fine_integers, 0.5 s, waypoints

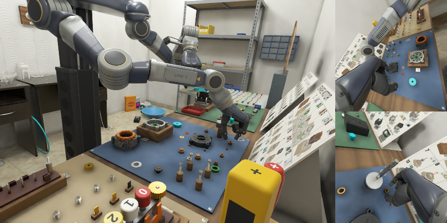R 639 101 35, -1 0 -100, 77 63 -1, 15, tips 15 26 124, 15 67 126, 7 44 75, -10 40 66, -22 39 59. L 410 139 194, 0 -1 -100, -57 82 0, 18, tips 15 -24 124, 15 -70 126, 7 -43 74, -10 -40 66, -22 -39 59. Base. Camera 764 -585 332, -49 82 -32, 85 53 6
63909,10058,3496,-13433,-28364,85,1501,1492,2572,12446,1520,6748,12568,654,4398,7463,-967,4020,6573,-2155,3896,5949,40983,13929,19352,9308,-29959,64,1779,1525,-2384,12417,1508,-7013,12570,670,-4313,7366,-957,-4016,6577,-2153,-3876,5946,0,0,0

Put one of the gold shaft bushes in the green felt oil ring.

63883,10025,1717,-13442,-28363,59,1526,1480,2544,12479,1508,6778,12572,651,4394,7467,-972,4021,6574,-2138,3897,5957,40991,13932,19346,9308,-29957,63,1769,1535,-2362,12419,1503,-6997,12566,667,-4321,7385,-959,-4022,6586,-2136,-3869,5943,13,8,0
